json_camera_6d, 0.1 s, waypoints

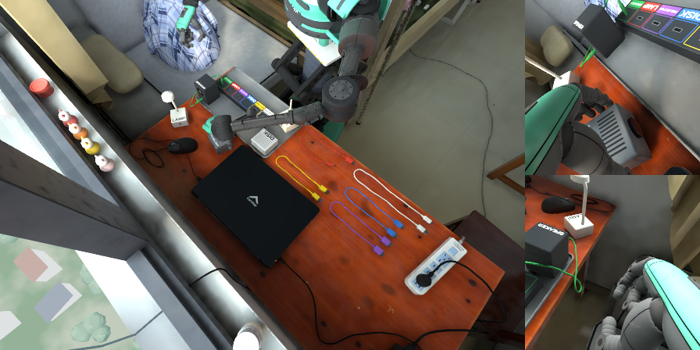R -271 -535 1088, 29 62 73, -71 65 -27, 14, tips 17 26 106, 17 68 107, 7 43 74, -10 41 66, -21 39 59. L -146 -143 981, 3 42 91, 52 77 -37, 93, tips 15 7 124, 21 -101 125, 4 -101 125, -13 -101 122, -27 -98 106. Base. Camera 878, -3 -41 -91
{"right": {"position": [-0.271, -0.535, 1.088], "rotation": [0.641, 0.444, -0.626, -0.712, 0.648, -0.269], "gripper": 0.014, "thumb": [0.017, 0.026, 0.106], "index": [0.017, 0.068, 0.107], "middle": [0.007, 0.043, 0.074], "ring": [-0.010, 0.041, 0.066], "little": [-0.021, 0.039, 0.059]}, "left": {"position": [-0.146, -0.143, 0.981], "rotation": [0.853, -0.484, 0.194, 0.520, 0.770, -0.369], "gripper": 0.093, "thumb": [0.015, 0.007, 0.124], "index": [0.021, -0.101, 0.125], "middle": [0.004, -0.101, 0.125], "ring": [-0.013, -0.101, 0.122], "little": [-0.027, -0.098, 0.106]}, "base": [0.000, 0.000, 0.000]}

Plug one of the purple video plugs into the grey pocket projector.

{"right": {"position": [-0.270, -0.535, 1.088], "rotation": [0.645, 0.441, -0.624, -0.709, 0.650, -0.274], "gripper": 0.014, "thumb": [0.017, 0.027, 0.106], "index": [0.017, 0.068, 0.108], "middle": [0.007, 0.043, 0.075], "ring": [-0.010, 0.041, 0.065], "little": [-0.021, 0.039, 0.059]}, "left": {"position": [-0.146, -0.138, 0.992], "rotation": [0.847, -0.492, 0.204, 0.532, 0.763, -0.368], "gripper": 0.093, "thumb": [0.015, 0.007, 0.124], "index": [0.021, -0.101, 0.125], "middle": [0.004, -0.101, 0.125], "ring": [-0.013, -0.101, 0.122], "little": [-0.028, -0.100, 0.104]}, "base": [0.000, 0.000, 0.000]}
